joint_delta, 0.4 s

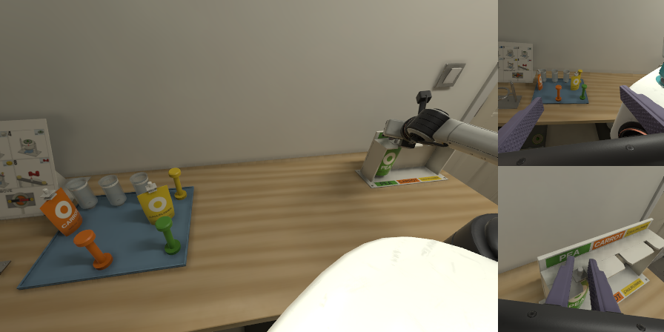R joints 96 122 -99 98 -146 52 67, 238 -864 1040, 28 -81 -52, -95 -32 0, 23. L joints 121 128 -36 130 -18 87 12, 149 272 1325, 68 -65 -34, -61 -76 25, 128. Torso joints 386. Base. Head -43 36. Camera 134 -60 1371, 59 -55 -59, -68 -73 0

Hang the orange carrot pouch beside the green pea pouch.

R488519551555529546474500 L497498503498500500501500 T499 B500500500
